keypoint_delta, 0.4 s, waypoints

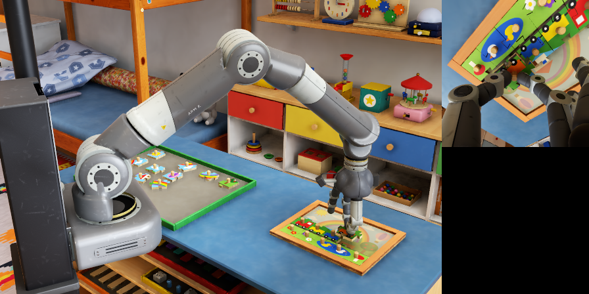R 341 776 1268, -1 100 0, -2 0 100, 6, tips 0 -18 176, 30 95 176, 0 12 178, -30 103 173. Base. Camera 845, -1 39 92, 100 2 0

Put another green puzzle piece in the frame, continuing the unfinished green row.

R501506498502500508502500496t500510496i500500500m500483492r500506496
